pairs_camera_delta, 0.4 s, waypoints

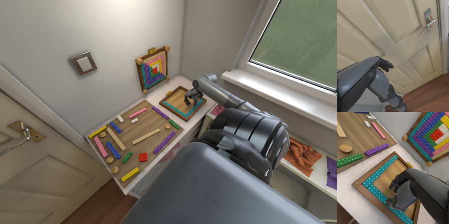R 158 -53 854, 19 71 68, -81 -29 52, 26, tips 16 26 124, 25 68 125, 6 68 125, -13 40 67. L -643 375 216, 0 63 78, 77 50 -40, 96, tips 17 13 122, 29 -106 123, 6 -107 125, -18 -107 121. Base. Head -50 51. Camera 694, 0 -63 -78

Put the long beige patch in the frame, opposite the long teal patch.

R: position x=-133 y=+45 z=-44 rotation rx=+0.9 ry=-16.4 rz=-14.8 grip=+3 thumb thumb_x=+0 thumb_y=-2 thumb_z=+0 index index_x=+0 index_y=+1 index_z=+0 middle middle_x=+0 middle_y=+2 middle_z=+0 ring ring_x=+0 ring_y=+0 ring_z=+0 | L: position x=-1 y=+0 z=+0 | base forward=+0 left=+0 turn_left=+0.0 | head pan=+0.1 tilt=+0.0
